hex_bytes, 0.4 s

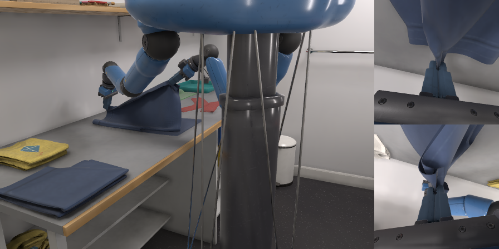R -70 238 1479, -73 57 36, -16 37 -91, 4. L -432 398 1671, -24 92 31, -54 14 -83, 5. Base. Camera 1273, -1 29 96, 100 2 0

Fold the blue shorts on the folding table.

8DB7B185178F89B8B8FCC8057ED8157D47D1855FFF8037FD800
